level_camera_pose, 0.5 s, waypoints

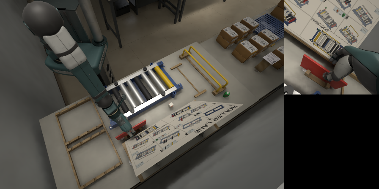R -88 782 179, 17 98 3, 50 -6 -86, 45, tips 15 18 125, 21 79 126, 4 78 125. Base. Camera 902, -3 90 44, 100 3 0
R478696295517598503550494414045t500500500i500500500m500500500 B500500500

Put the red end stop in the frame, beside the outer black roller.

R478696295518598503550493414027t500508500i500488500m500490500
